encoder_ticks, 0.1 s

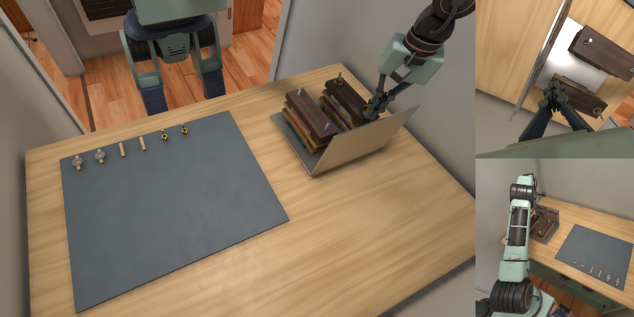R joints -25 63 15 51 -15 68 85, 603 346 137, 0 0 -100, -73 -68 0, 0. Torso joints 411. Base. Camera 862 -169 605, -47 26 -84, 41 91 5
1765,2766,2221,2625,1880,2819,3011,0,411,0,0,2048

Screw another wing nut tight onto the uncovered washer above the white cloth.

1778,2727,2232,2706,1870,2781,2966,0,411,0,0,2048
